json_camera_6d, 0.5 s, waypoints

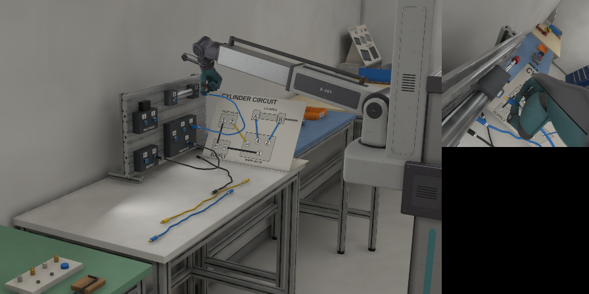R -62 -215 2749, -13 98 13, 43 -7 90, 0, tips 18 38 103, 19 58 105, 7 32 69, -8 29 63, -17 31 56. Base. Camera 809, 0 -96 -27
{"arm": {"position": [-0.062, -0.215, 2.749], "rotation": [-0.895, -0.170, 0.413, 0.429, -0.068, 0.901], "gripper": 0.000, "thumb": [0.018, 0.038, 0.103], "index": [0.019, 0.058, 0.105], "middle": [0.007, 0.032, 0.069], "ring": [-0.008, 0.029, 0.063], "little": [-0.017, 0.031, 0.056]}, "base": [0.000, 0.000, 0.000]}

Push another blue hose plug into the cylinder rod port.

{"arm": {"position": [-0.064, -0.215, 2.750], "rotation": [-0.896, -0.158, 0.415, 0.429, -0.068, 0.901], "gripper": 0.001, "thumb": [0.018, 0.046, 0.095], "index": [0.020, 0.050, 0.101], "middle": [0.007, 0.033, 0.069], "ring": [-0.008, 0.028, 0.063], "little": [-0.016, 0.031, 0.055]}, "base": [0.000, 0.000, 0.000]}
